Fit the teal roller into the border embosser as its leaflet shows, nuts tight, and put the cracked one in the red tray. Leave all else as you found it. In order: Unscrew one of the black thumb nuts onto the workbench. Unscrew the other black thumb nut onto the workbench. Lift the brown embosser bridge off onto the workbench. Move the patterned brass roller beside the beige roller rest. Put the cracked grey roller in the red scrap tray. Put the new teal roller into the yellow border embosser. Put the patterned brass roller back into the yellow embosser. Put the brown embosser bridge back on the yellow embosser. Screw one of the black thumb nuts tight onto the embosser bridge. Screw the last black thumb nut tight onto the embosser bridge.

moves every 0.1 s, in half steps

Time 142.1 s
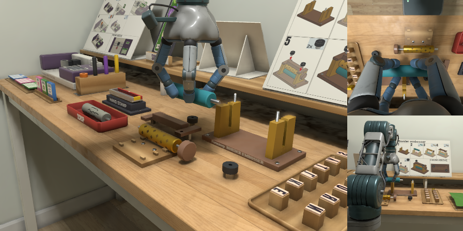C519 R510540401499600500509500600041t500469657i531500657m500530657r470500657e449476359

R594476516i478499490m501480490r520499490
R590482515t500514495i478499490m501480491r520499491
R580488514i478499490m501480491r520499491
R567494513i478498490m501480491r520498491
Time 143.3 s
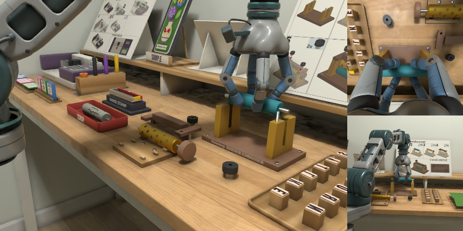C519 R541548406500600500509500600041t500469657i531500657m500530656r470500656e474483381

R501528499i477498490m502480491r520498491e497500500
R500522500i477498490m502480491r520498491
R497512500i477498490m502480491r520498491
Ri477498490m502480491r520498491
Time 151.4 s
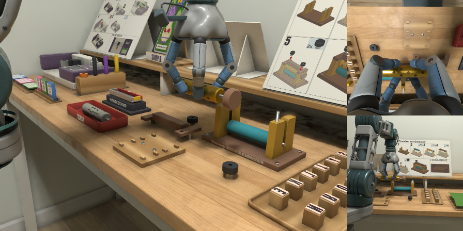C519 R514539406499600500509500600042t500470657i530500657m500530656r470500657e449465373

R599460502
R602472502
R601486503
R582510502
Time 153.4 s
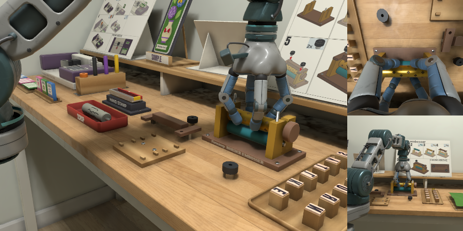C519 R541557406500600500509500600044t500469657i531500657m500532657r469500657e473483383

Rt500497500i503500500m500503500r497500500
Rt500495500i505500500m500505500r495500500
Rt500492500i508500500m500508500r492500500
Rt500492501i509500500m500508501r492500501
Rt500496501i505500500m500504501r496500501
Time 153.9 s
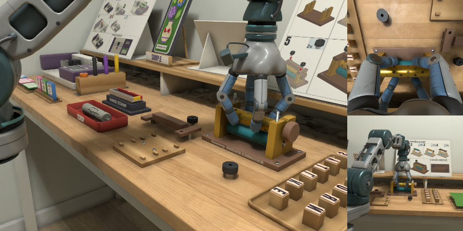C519 R541557406500600500509500600059t500461657i539500657m500539657r461500657e473483383

Ri501500500
Rt500501500
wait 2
R500480500
R500458500
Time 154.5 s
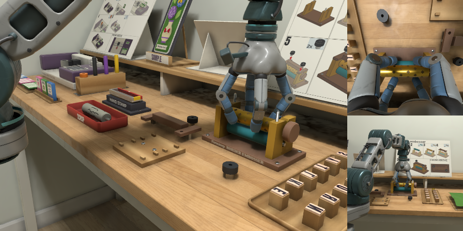C519 R541556406500600500509500600061t500460658i540500657m500540658r460500658e473483383

R500438500
R499428501
R490436507
R475450518
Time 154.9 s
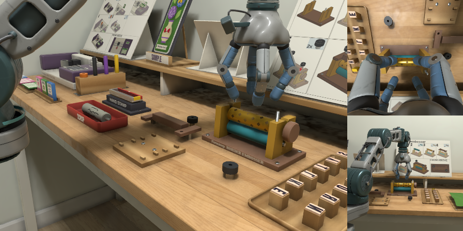C519 R540542407500600500509500600061t500460658i540500657m500540658r460500658e472481383

R450468536
R430482552
R417494560
R415504563
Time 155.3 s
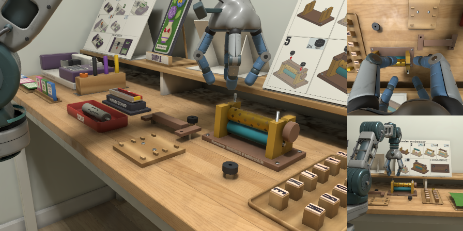C519 R527537417500600500509500600061t500460658i540500657m500540658r460500658e461473386

R415510560
R417516560
R423520557
R433524549
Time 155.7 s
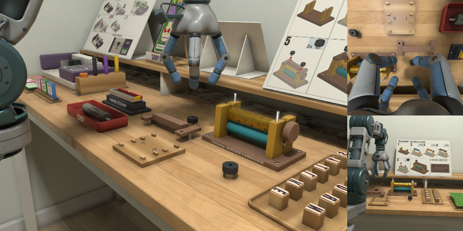C519 R509541429500600500509500600061t500460658i540500657m500540658r460500658e450467389

R450524536
R468522522
R485514511
R494508503
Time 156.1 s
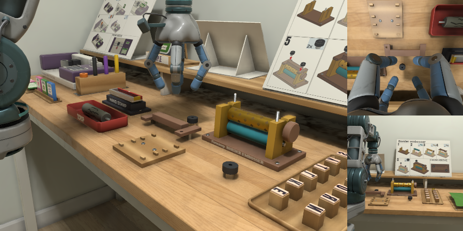C519 R501545435500600500509500600061t500460658i540500657m500540658r460500658e447466390

hold
hold
hold
hold
hold
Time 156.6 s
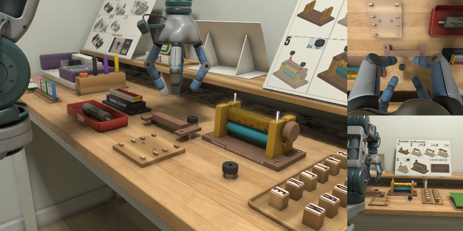C519 R501546435500600500509500600061t500460658i540500657m500540658r460500658e447466390

R491516492e499500486
R482534484
R479556481500498500500
R481572485
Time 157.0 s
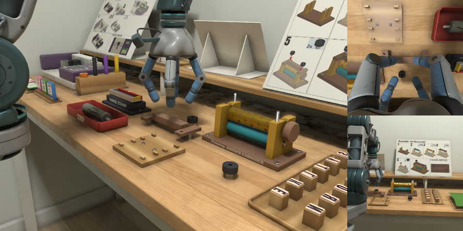C519 R498555432500600500508500600061t500460658i540500657m500540658r460500658e446466388

R488568492
R496552496
R499536499
R500526500
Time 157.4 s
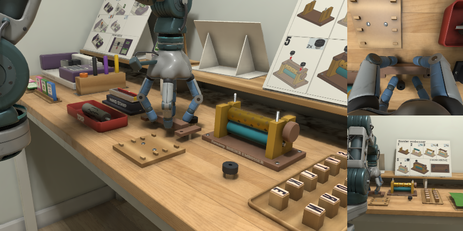C519 R497565431500600500508500600061t500460658i540500657m500540658r460500658e448467389

hold
R500504500
hold
Rt500512500i488500500m500488500r513500500
hold
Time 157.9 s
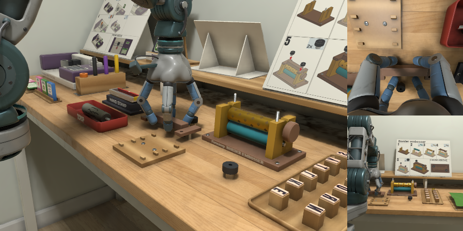C519 R497566431500600500508500600057t500463658i538500657m500538658r462500658e449467390

Rt500513500i488500500m500487500r513500500
Rt500512500i488500500m500487500r512500500
Rt500503498i496500498m500496498r505500497
Rt500507495i489500494m500488494r513500493
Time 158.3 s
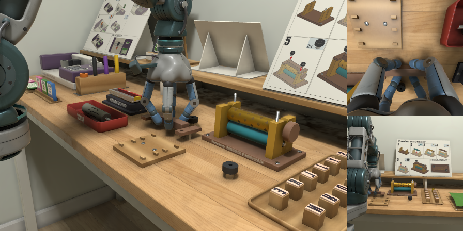C519 R497566431500600500508500600036t500473659i528500659m500528659r472500659e449467389

Rt500513492i481500489m500480488r522500488
Rt500514493i480500490m500479489r522500489
Rt500513494
hold
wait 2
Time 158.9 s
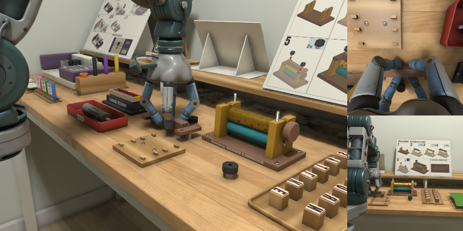C519 R497566431500600500508500600034t500474656i526500656m500526657r474500657e449467390

R500482500
R500462500
R500436500
R500416500
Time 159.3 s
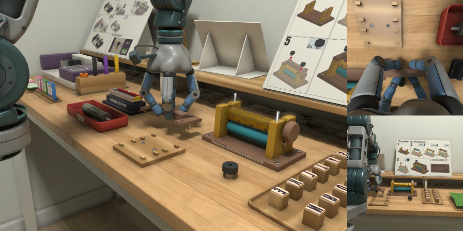C519 R497559431500600500508500600034t500474656i526500656m500526657r474500657e446466388

R504402498
R510400495
R532408483
R555422469
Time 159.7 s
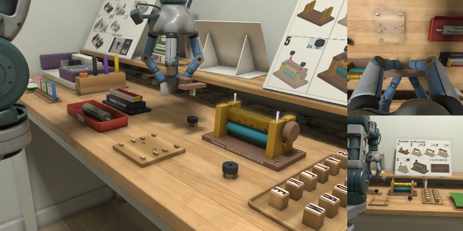C519 R500538430500600500508500600034t500474656i526500656m500526657r474500657e444464385

R576444456
R587462450
R593478447
R596490447500502500500
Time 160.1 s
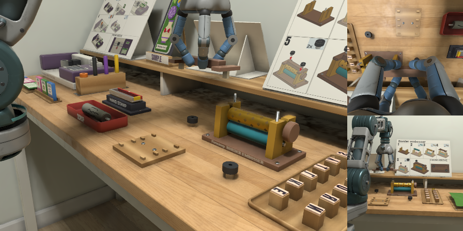C519 R517529420499600500508500600034t500474656i526500656m500526657r474500657e455469385

R596504447e577550490
R591516448e577558487
R580536454
R564552466
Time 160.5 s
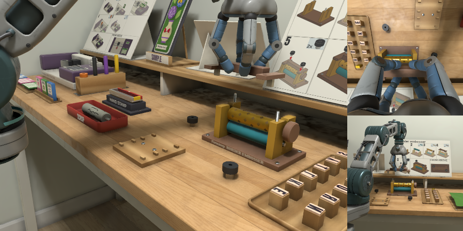C519 R536532409499600500509500600034t500474656i526500656m500526657r474500657e470480384

R537554480
R515546489
R501532499e493490499
R499522501e492488506
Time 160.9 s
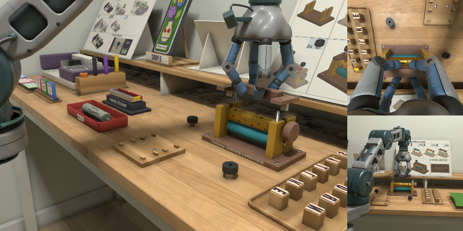C519 R541542406499600500508500600034t500474656i526500656m500526657r474500657e474483383

R500518503
R500514500
R499508499
R500502500
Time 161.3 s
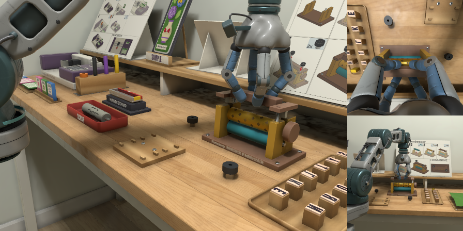C519 R541545406500600500509500600034t500474656i526500656m500526657r474500657e473482383

R500500500
hold
R500500500
R500508500
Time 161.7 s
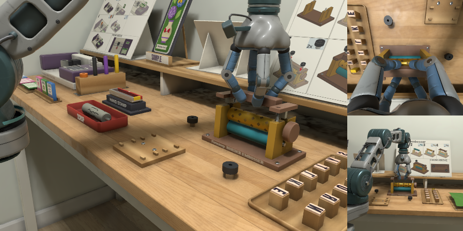C519 R541545406500600500509500600034t500474656i526500656m500526657r474500657e473482383

R500518500
R500520500t500512495i481499491m499481490r521499489
R500516500i481499491m499481490r521499489
R499510501i481499491m499481490r521499489
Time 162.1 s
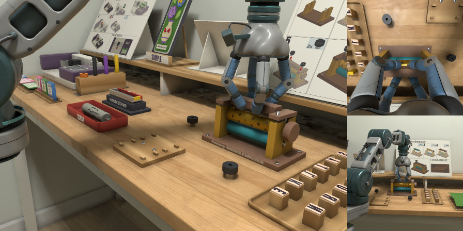C519 R541549406500600500509500600034t500474656i526500656m500526656r474500657e473482383

Ri481499491m499481491r521499490
Ri481499491m499481491r521499490
R500500500i481499491m499481491r521499490
Rt500509497i486499494m499485494r516499493
Rt500503499i495500498m500495498r505500498
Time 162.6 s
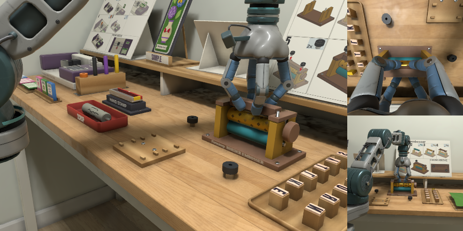C519 R541549406500600500509500600034t500473656i527500656m500526656r474500657e473482383

Rt500499500i501500500m500501500r499500500
Rt500497500i503500500m500503500r497500500
Rt500495500i505500500m500505500r495500500
Rt500491500i509500500m500509500r490500500
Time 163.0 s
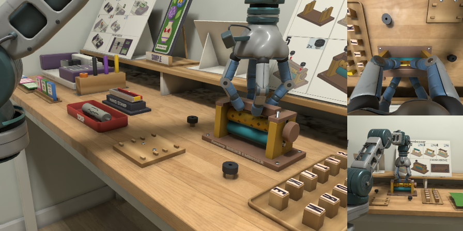C519 R541549406500600500509500600041t500470657i530500657m500530657r471500657e473482383

Rt500491500i509500500m500509500r491500500
Rt500495501i505500501m500505501r494500501
Rr498500501
hold
Rt500501500
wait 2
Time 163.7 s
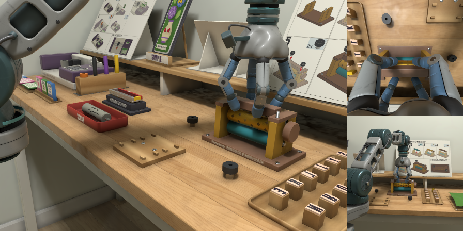C519 R541549406500600500508500600056t500462658i538500658m500537658r462500658e473482383

R500482500
R499462499
R495450493
R492450482t500501500i499500500m500499500r501500500
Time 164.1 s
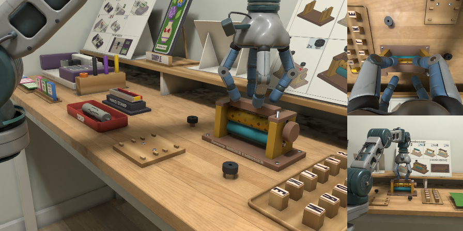C519 R541543406500600500508500600056t500463658i538500658m500537658r462500658e472481383

R480464457t500505499i493500498m500493498r508500498
R468482432t500504500i496500500m500496500r504500500
R461502415t500506498i491500497m500491497r509500497
R460516414t500499500i501500500m500501500r499500500
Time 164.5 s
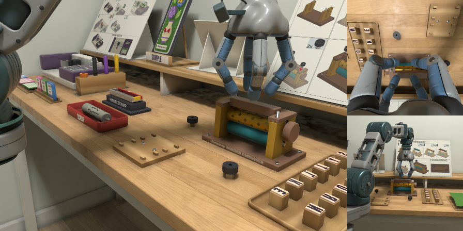C519 R535538393500600500509500600046t500467657i532500657m500532657r468500657e465474374

R463526422t500499501i501500501m500502501r499500501
R468528435t500498501
R478528456
R489524474
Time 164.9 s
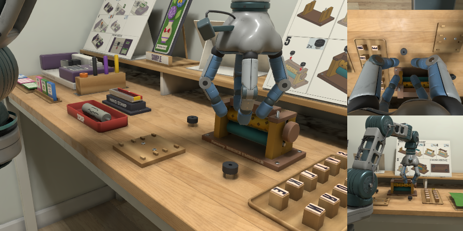C519 R528544379500600500509500600048t500466658i533500658m500534657r467500658e458468366

R495516487
R497508494
hold
hold
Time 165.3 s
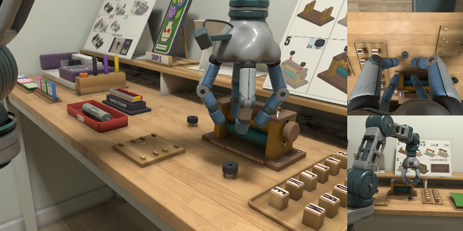C519 R527547377500600500508500600049t500466657i533500658m500534658r467500658e458468365

hold
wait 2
R494518495
R487540491
R485562489
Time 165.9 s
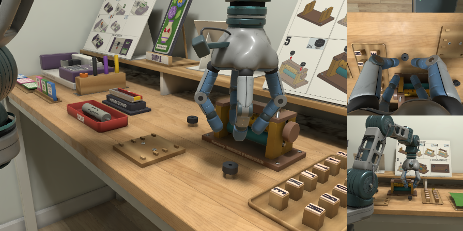C519 R526551376500600500509500600049t500466657i533500658m500534658r467500658e458468365

R488572492
R494566495
R497552497
R499536499
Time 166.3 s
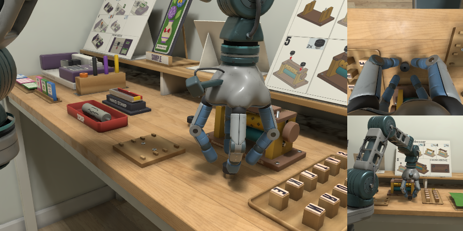C519 R525564375499600500508500600049t500466657i533500658m500534658r467500658e460470364

R500526500
R500514500
hold
hold
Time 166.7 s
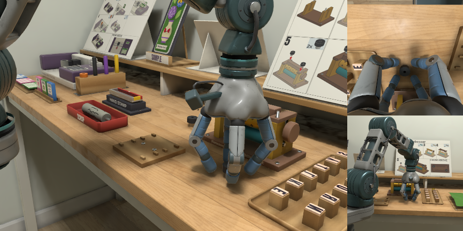C519 R525568375500600500508500600049t500466657i533500658m500534658r467500658e461470364

Rt500506500i494500500m500494500r507500500
Rt500512500i488500500m500488500r513500500
Rt500512500i488500500m500488500r513500500
Rt500502500i496500499m500497499r504500499
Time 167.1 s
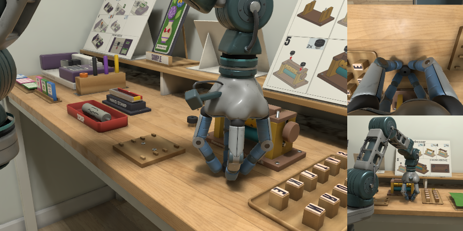C519 R525568375500600500508500600027t500478658i523500658m500523658r478500658e461470364

Rt500507497i489500495m500489495r511500495
Rt500503499i496500498m500496498r505500498
Rt500508497i488500495m500488496r513500495
Rt500512495i481500491m500482492r520500491
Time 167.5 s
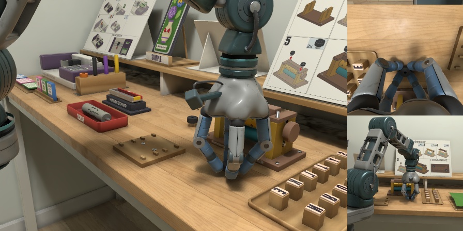C519 R525568375500600500508500600022t500480657i521500656m500520656r480500657e461470364

Rt500514494i478500489m500479490r523500488
Rt500513494
hold
hold
R500482500500498500500m500480489
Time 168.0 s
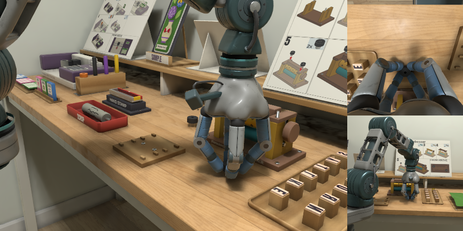C519 R525568375500600500508500600020t500480656i520500656m500520656r481500657e461470364

R500460500500490500500
R500436500500470500500
R503422503500446500500
R517414511500426500500
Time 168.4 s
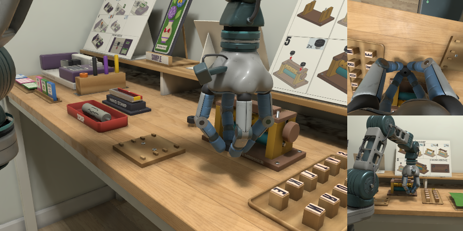C519 R525556375500600500487500599020t500480656i520500656m500520656r481500657e457468363

R533416520500414500500
R549430532499408501500
R560444539499408501500
R563460544501416501500
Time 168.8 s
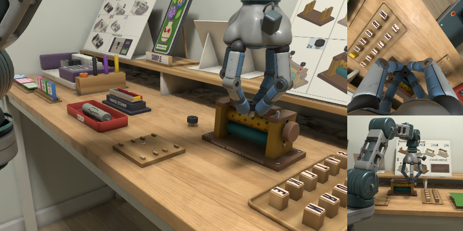C519 R533541380500600500435500576020t500480656i520500656m500520656r481500657e464472366

R564474543501426501500e570566524
R558492534500440500500e569576523
R546514529500452500500e553568525
R529524521501468499500e532544519
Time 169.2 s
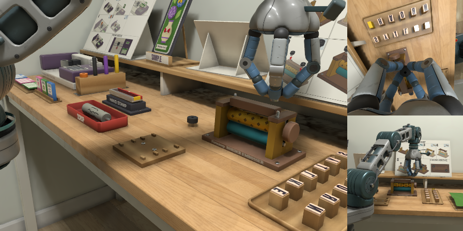C519 R546537388499600500405499531020t500480656i520500656m500520656r481500657e478487372

R515524511501484499500e510520507
R504518501499494499500e503500497
Re498496496
hold
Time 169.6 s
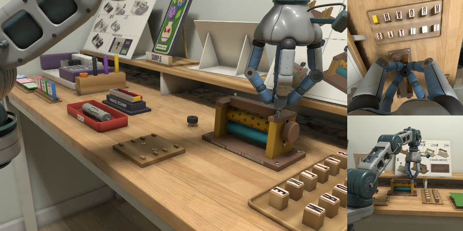C519 R548541390500600499403500524020t500480656i520500656m500520656r481500657e479489372

hold
hold
R501502499
R501504499
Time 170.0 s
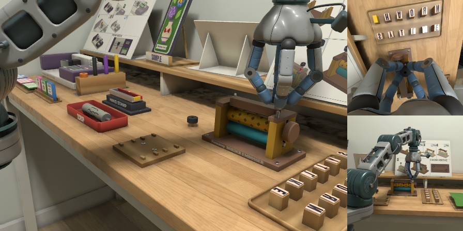C519 R548541390500600499403500524020t500480656i520500656m500520656r481500657e479489372

R500504497
R499504499
R500506500
R500508500
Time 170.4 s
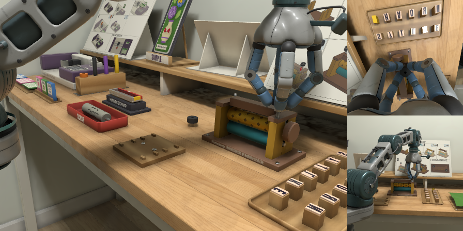C519 R548542389500600499403500524020t500480656i520500656m500520656r481500657e479489372

hold
hold
R500500500
hold
hold
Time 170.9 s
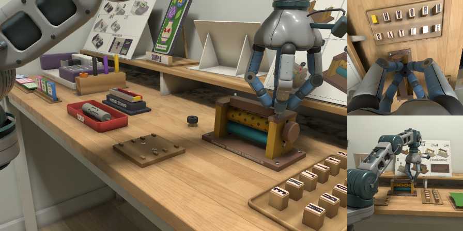C519 R548543390500600499403500524020t500480656i520500656m500520656r481500657e479489371

R500504500
R500508500500508500500
R500508500500546500500
R499502501500588500500
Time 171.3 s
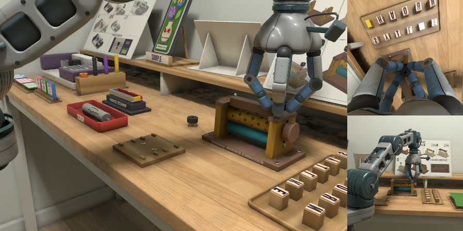C519 R548544390500600500411500545020t500480656i520500656m500520656r481500657e480490371

R500500500500608500500e496498504
R500500500500612500500
R500500500500612500500
R499500501500612500500
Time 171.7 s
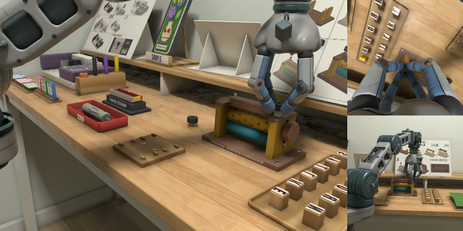C519 R548544390499600500474500596020t500480656i520500657m500520656r481500657e479489373

R499500501499612499500
R499500501499612499500
R499500501499612501500
R499500501500612500500
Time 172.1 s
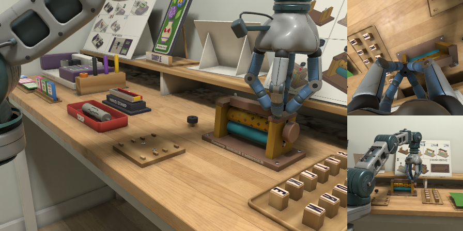C519 R548544389499600501554500584020t500480657i520500657m500519656r481500657e479489379

R499500501499612499500
R499500501499612499500
R500500503499612501500
R500500503500612500500
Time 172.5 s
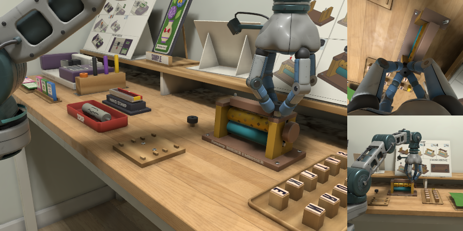C519 R548544389500600500599500517020t500480657i520500657m500520656r481500657e479488383

R500500503500612500500
R500500503500612500500
R501500501500612500500
R501500501500614500500
